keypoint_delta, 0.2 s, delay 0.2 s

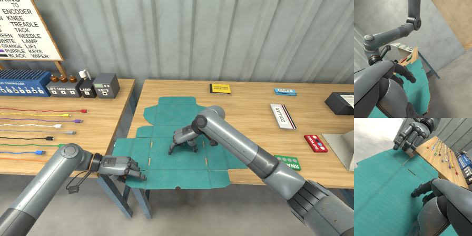R 23 612 400, -1 100 0, -100 -1 0, 65, tips 17 -10 122, 28 100 125, 6 44 75, -13 40 67. L -161 605 271, 45 89 3, -89 45 -3, 48, tips 17 -2 124, 27 -90 125, 6 -44 75, -13 -40 67. Base. Head 0 46. Camera 627, 0 72 70, 100 0 0

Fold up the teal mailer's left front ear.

R502507501488500499518502499t500502500i499490502m500500500r500500500 L475482500555481502532462500t500498500i500500501m500500500r500500500
